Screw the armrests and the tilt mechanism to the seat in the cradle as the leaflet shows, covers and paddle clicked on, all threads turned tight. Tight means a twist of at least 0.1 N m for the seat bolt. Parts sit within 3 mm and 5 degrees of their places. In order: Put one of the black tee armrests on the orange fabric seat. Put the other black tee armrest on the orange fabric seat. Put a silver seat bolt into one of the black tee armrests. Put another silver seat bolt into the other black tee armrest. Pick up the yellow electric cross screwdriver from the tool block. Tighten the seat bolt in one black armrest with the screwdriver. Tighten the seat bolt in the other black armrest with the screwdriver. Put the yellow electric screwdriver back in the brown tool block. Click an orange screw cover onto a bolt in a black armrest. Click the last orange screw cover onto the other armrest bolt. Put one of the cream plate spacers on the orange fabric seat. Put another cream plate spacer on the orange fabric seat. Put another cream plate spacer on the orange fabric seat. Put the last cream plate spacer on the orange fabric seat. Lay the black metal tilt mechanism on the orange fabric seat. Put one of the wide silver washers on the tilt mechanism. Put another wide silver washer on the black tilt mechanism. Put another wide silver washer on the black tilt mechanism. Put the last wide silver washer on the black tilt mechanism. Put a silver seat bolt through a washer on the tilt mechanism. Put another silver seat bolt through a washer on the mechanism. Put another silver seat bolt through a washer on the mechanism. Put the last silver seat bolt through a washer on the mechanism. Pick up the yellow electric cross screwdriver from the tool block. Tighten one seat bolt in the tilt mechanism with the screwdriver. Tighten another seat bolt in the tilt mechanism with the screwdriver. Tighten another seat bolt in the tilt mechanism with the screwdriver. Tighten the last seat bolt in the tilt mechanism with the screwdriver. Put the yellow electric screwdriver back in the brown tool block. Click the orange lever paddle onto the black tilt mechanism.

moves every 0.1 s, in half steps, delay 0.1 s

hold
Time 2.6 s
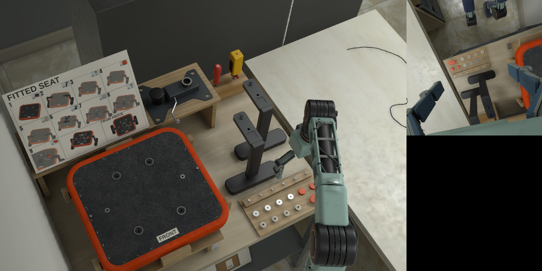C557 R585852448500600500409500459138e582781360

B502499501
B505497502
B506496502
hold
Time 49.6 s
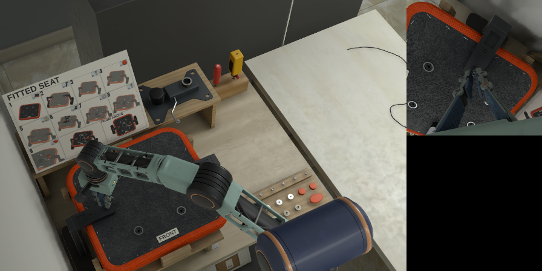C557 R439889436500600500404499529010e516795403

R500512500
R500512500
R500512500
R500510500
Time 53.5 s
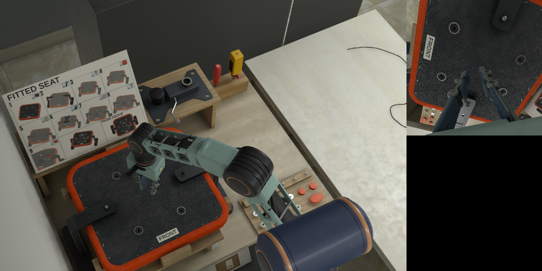C557 R475883447499600500412499547026e537774402

R604500529499514497500
R605504531499516497500
R601510530501514498500
R603512531501514498500
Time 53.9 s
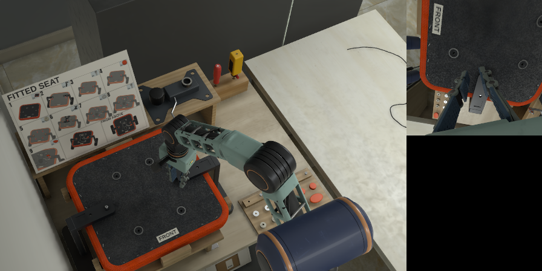C557 R498883454499600500417500556026e549768401

R601514530498514499500
R599518529498514499500
R601526530501514498500
R599530529501514498500
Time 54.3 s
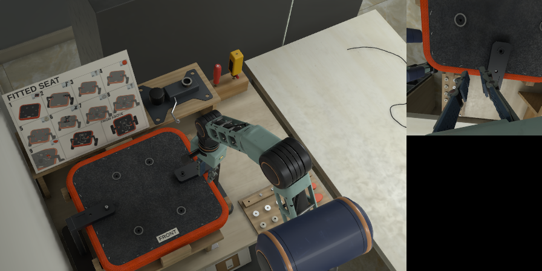C557 R520887461499600499424500565026e557765402

R599534529501514498500
R595540527501514498500
R592546526500514500500
R589554526500516500500
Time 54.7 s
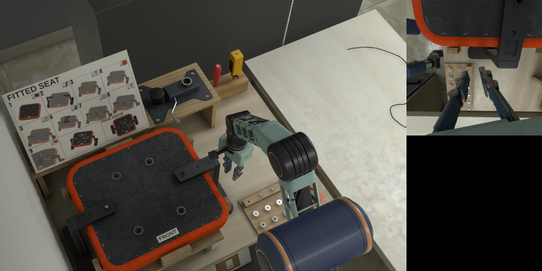C557 R541895467500600500431500573026e562765406

R584562524501516498500
R578568523501514498500
R570580520501514498500
R559586516501514498500
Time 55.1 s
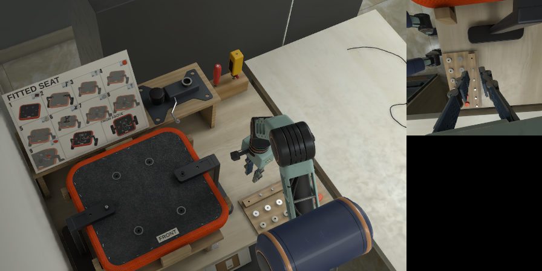C557 R559910473500600500440500580026e563770418

R547594513500514500500
R535596510502514501500
R523592507503512499500
R512580503503510499500
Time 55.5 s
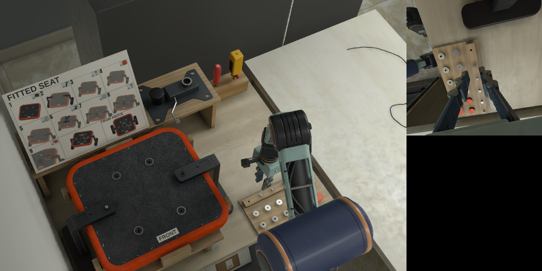C557 R569931476500600499449501586026e565781434

R504558502502508501500
R502538501
R500518500
hold
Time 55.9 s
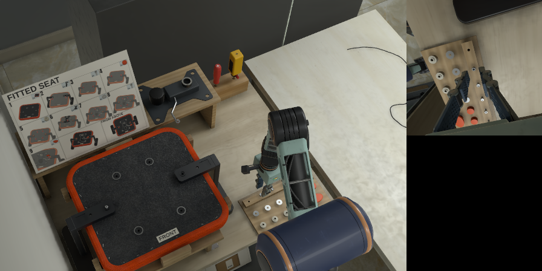C557 R570942476500600500453500588026e566791444

hold
hold
R500516500
R503530499
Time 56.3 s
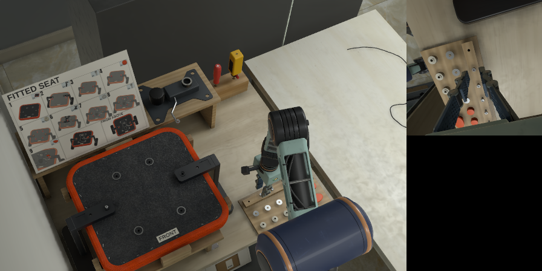C557 R570943476500600500453500588026e567791444

R503532499
R500526500
R500518500
R500510500
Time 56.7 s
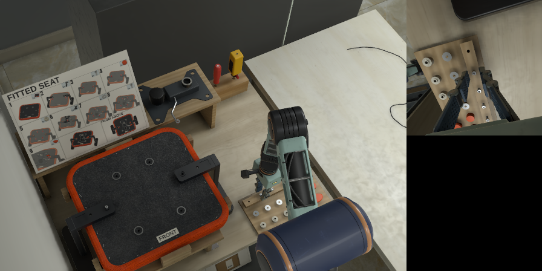C557 R570949476500600500453500588026e567796448

hold
hold
hold
R500500500500500500474
hold
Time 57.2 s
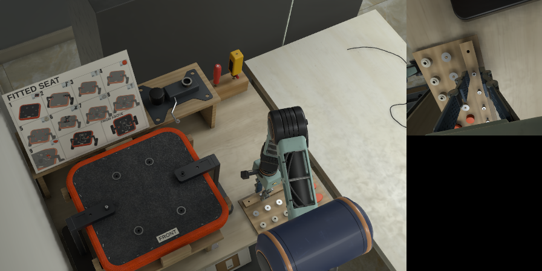C557 R570950476500600500453500588026e568797449

hold
hold
hold
hold
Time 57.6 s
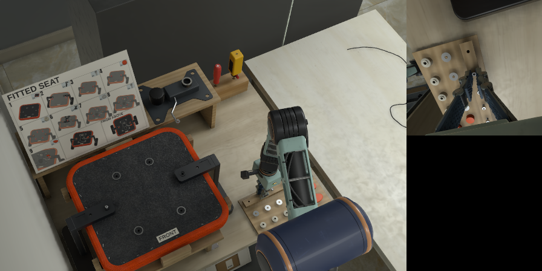C557 R570950476500600500453500588010e568797449

hold
hold
R500486500
R500468500
R498452499
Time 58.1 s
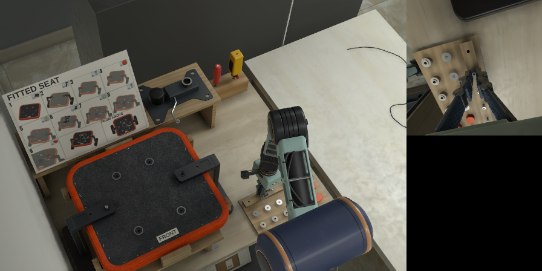C557 R570949476500600500453500588009e567796448

R496438498
R489418499
R481402498
R470398497
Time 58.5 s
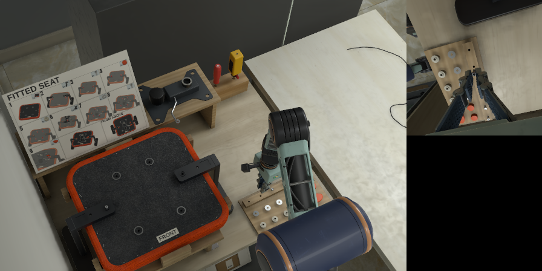C557 R569935476499600501453499588009e566786439

R460400497
R451406497
R443412495
R435418494
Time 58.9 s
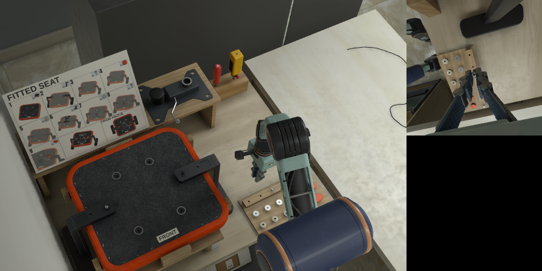C557 R561913475499600501453499588009e562773422

R427422495
R419426493
R416434491
R410442493
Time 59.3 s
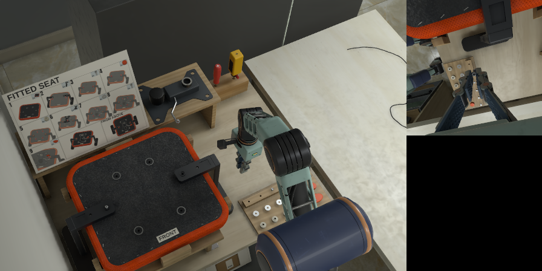C557 R545896473500600500453500588009e559767409

R409448492
R402454492
R399462490
R399474490
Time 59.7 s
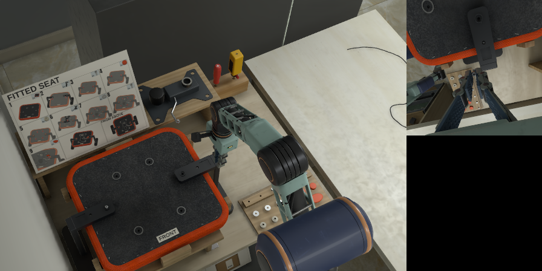C557 R525883471500600500453500588009e555766404

R400484491500500500500
R416502491
R433518493
R460528497
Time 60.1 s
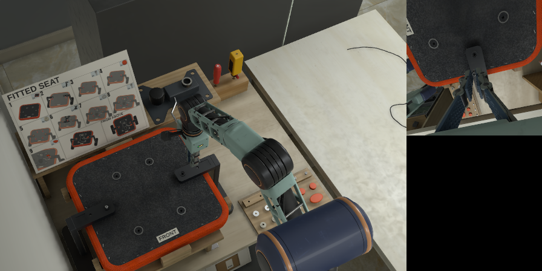C557 R505880469501600500453501588009e547770404

R483528499
R498518499
hold
hold
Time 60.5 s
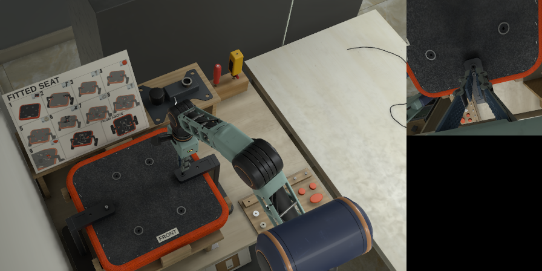C557 R499885468500600500453500588009e543773406

hold
R500502500
R498506499
R496510498
R496512498
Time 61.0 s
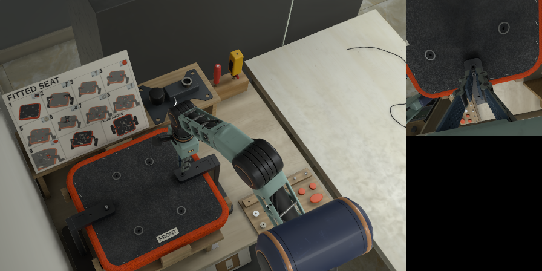C557 R499886468500600500453500588009e543773406

R498512499
R498510499
R498510499
R501512498
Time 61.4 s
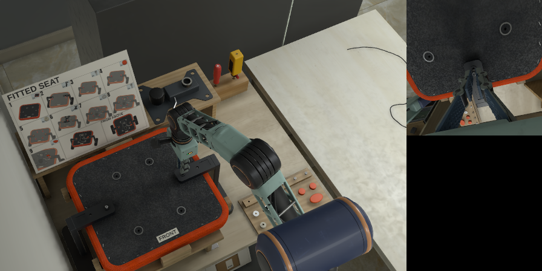C557 R498888468500600500453500588009e542774406

R501512498
R500512500
R500512500
R500510500
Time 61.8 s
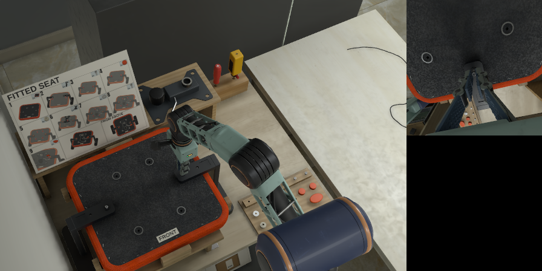C557 R498891467500600500453500588009e541774407

R500510500
R500510500
R500510500
R500506500
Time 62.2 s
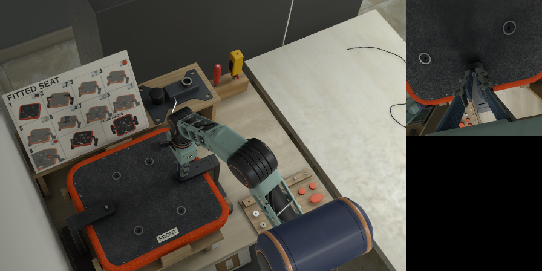C557 R498893467500600500453500588009e540775408

hold
hold
R499500502500500500516
hold
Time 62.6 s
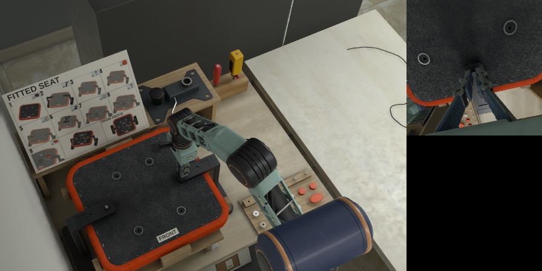C557 R498894467500600500453500588009e540775408

hold
hold
hold
hold
R505480504498504504540
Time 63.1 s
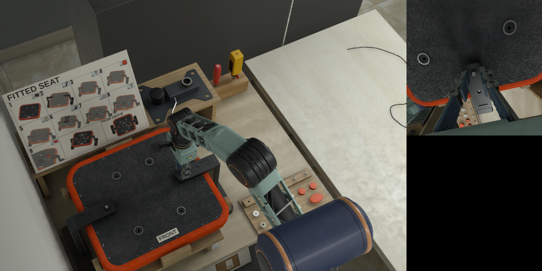C557 R498894468500600500453500588026e540776408

R509462513497510507540
R524460533495516511540
R534470554492524516533
R543480569492528521500
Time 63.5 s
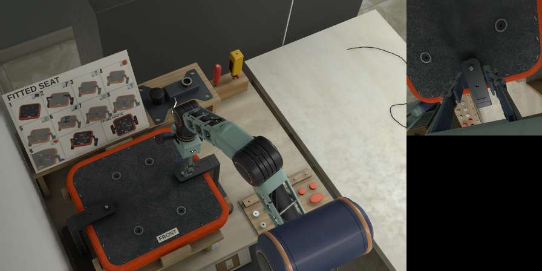C557 R501888471495600498459500591053e544773409

R547490573494528522500
R547498573494528522500
R547502575496528522500
R547506575499530522500
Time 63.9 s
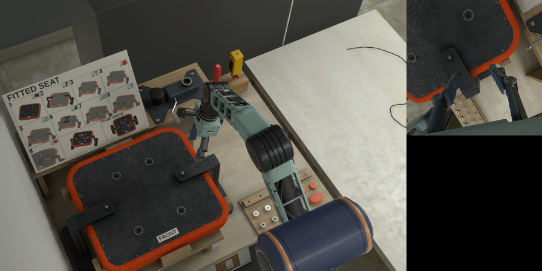C557 R510885487479598495480500598072e552775418

R547508575501530522500
R545510574501528522500
R548512578501528522500
R548512578503530521500
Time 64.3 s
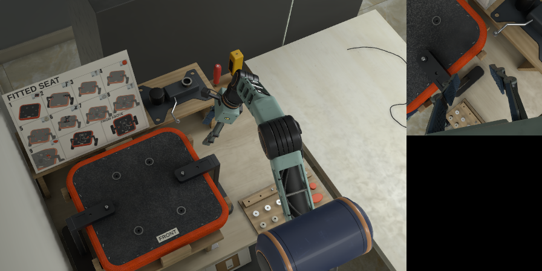C557 R520887503462593500502500600072e559778429

R544512576505530522500
R542514575508530521500
R546516577508530521500
R544516576508528521500
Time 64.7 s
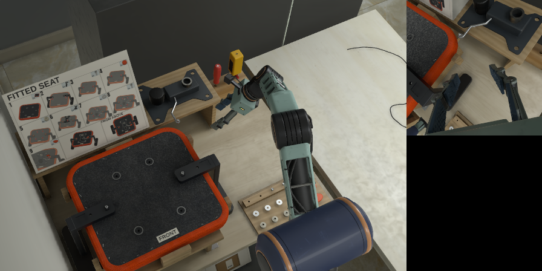C557 R530890521449585512524500597072e568784438

R546516577510530520500
R542518575510530520500
R541520577513530519500
R541522577513530519500
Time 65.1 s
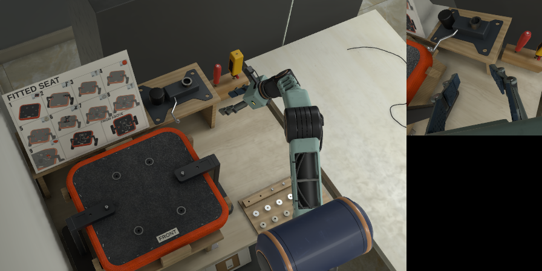C557 R539893538441575529545501589072e577791446

R541520577514530518500
R539520576514528518500
R537524577517530517500
R538528580517530515500
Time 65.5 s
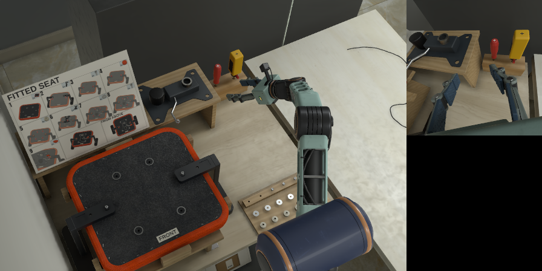C557 R548898555440563549563501578072e586800452

R534526578517530515500
R530528576519530516500
R527532575520530514500e511568527
R519534568517528510500
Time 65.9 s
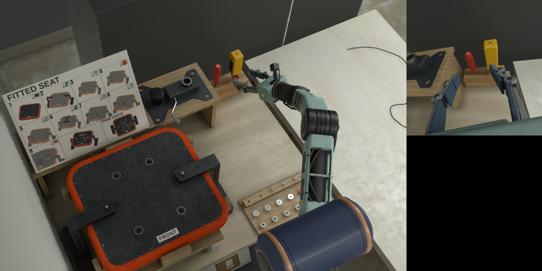C557 R556904572446549568579501562072e593812458

R504532557514522507500
R496526542512514503500
R489516528506508501500
R489508515
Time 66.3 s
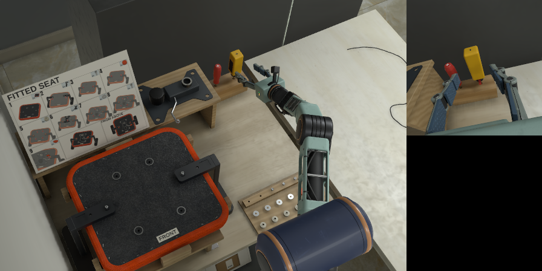C557 R558911585455539581587500549072e592826463

hold
hold
hold
hold
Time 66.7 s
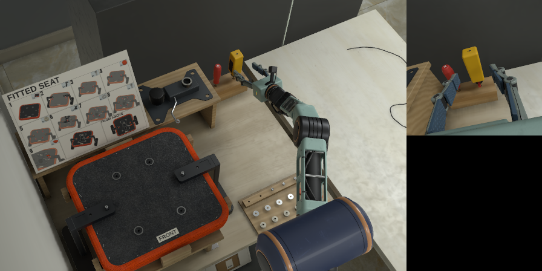C557 R557912587456538582588500547072e591828463

R491506515
R481512531
R479518536
R478516538
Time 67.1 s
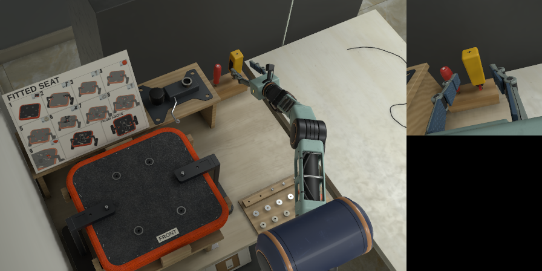C557 R554914591456538582588500547072e590832464

R478518538
R479518536
R484514530
R487510523502500501500
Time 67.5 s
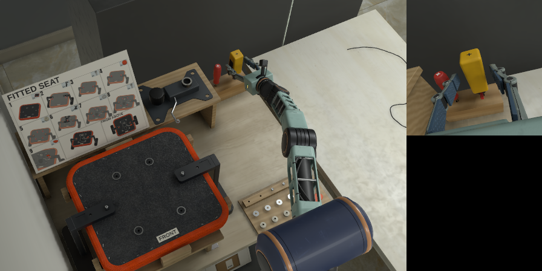C557 R550917599456538582588500547072e586846465

R492508516
R493506510
hold
R499500502500500500500
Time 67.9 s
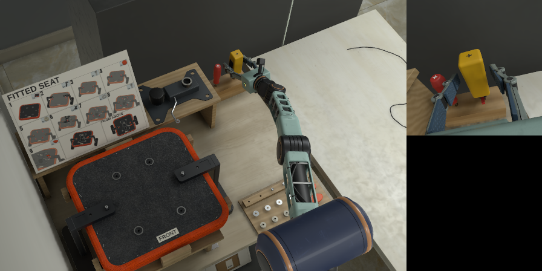C557 R548919602456537582588500547072e583856465

hold
hold
R499500502500500500460
R500500500500500500460
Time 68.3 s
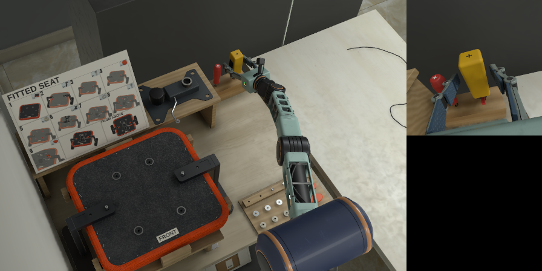C557 R548919602456537582588500547072e583857465

R500500500500500500460
R502498501500500500462
hold
hold
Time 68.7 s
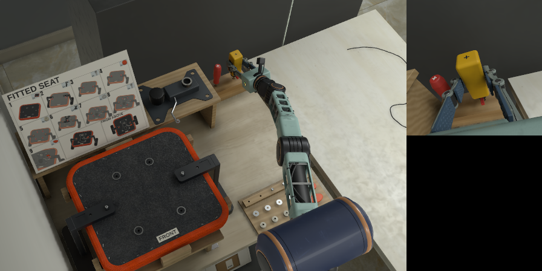C557 R549919602456537582588500547042e583857465

hold
hold
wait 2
R498482499
R500460500
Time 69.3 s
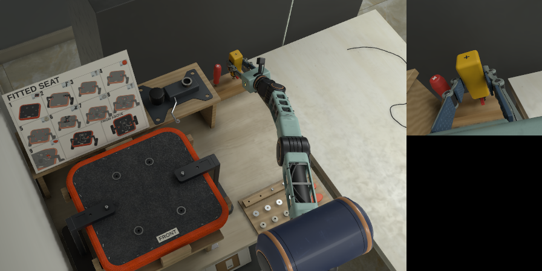C557 R549919602456537582588500547041e583857465

R499436502
R500428500
R501430498
R501428498500498500500
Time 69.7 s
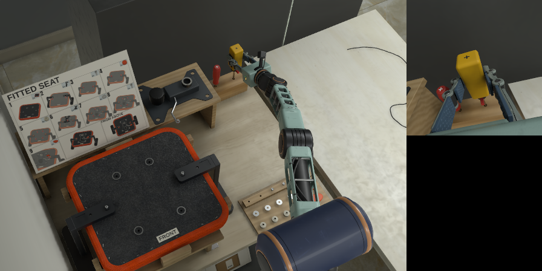C557 R548908602456538582588500547041e583845465

R495418487500494500500
R490410473500488500500
R483408457500486500500
R479416441500484500500e503398470
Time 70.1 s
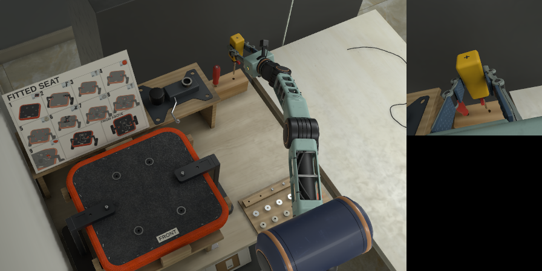C557 R547891599452537580586500551041e585829464

R473424430500484500500
R472432423500484500500
R470438418499484502500
R468444412499484502500
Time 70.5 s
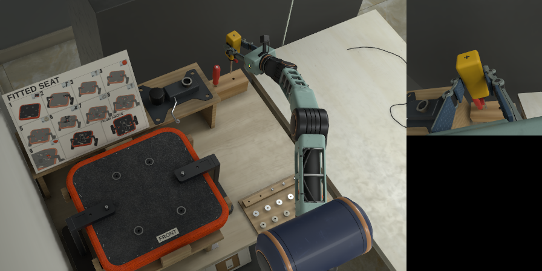C557 R542874585444537574580500560041e586806456

R465450410500484500500
R463454410500484500500
R465458406500484500500
R465462406500482500500
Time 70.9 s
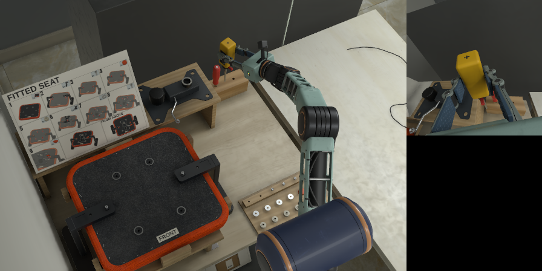C557 R535863565437537568573500569041e586789445

R463464405499482502500
R463466405499484502500
R461468404500484500500
R462472403500484500500
